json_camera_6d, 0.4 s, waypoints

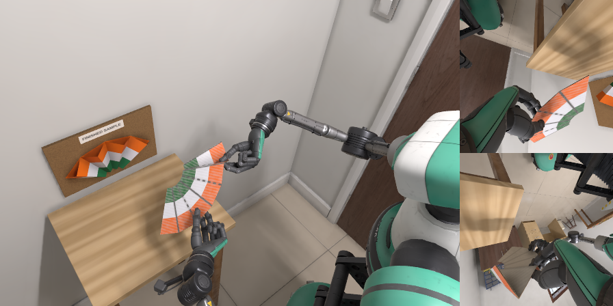R -16 26 997, -89 28 -36, 29 96 2, 0, tips 14 41 124, 23 50 125, 6 51 125, -10 43 56, -22 42 50. L -78 164 940, -18 -88 45, -44 -34 -83, 14, tips 15 -33 125, 24 -62 125, 6 -61 126, -10 -40 66, -21 -40 59. Base. Camera 1002, 6 -68 -73
{"right": {"position": [-0.016, 0.026, 0.997], "rotation": [-0.351, 0.085, 0.932, 0.291, 0.956, 0.023], "gripper": 0.000, "thumb": [0.014, 0.041, 0.124], "index": [0.023, 0.050, 0.125], "middle": [0.006, 0.051, 0.125], "ring": [-0.010, 0.043, 0.056], "little": [-0.022, 0.042, 0.050]}, "left": {"position": [-0.078, 0.164, 0.940], "rotation": [-0.883, 0.343, 0.321, -0.435, -0.339, -0.834], "gripper": 0.014, "thumb": [0.015, -0.033, 0.125], "index": [0.024, -0.062, 0.125], "middle": [0.006, -0.061, 0.126], "ring": [-0.010, -0.040, 0.066], "little": [-0.021, -0.040, 0.059]}, "base": [0.000, 0.000, 0.000]}

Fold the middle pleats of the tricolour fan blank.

{"right": {"position": [-0.016, 0.026, 0.997], "rotation": [-0.352, 0.085, 0.932, 0.291, 0.956, 0.023], "gripper": 0.000, "thumb": [0.020, 0.074, 0.105], "index": [0.018, 0.031, 0.116], "middle": [0.005, 0.037, 0.117], "ring": [-0.010, 0.043, 0.056], "little": [-0.021, 0.042, 0.050]}, "left": {"position": [-0.079, 0.162, 0.941], "rotation": [-0.882, 0.345, 0.321, -0.436, -0.339, -0.834], "gripper": 0.000, "thumb": [0.015, -0.043, 0.125], "index": [0.024, -0.054, 0.125], "middle": [0.006, -0.052, 0.126], "ring": [-0.010, -0.040, 0.065], "little": [-0.021, -0.040, 0.059]}, "base": [0.000, 0.000, 0.000]}
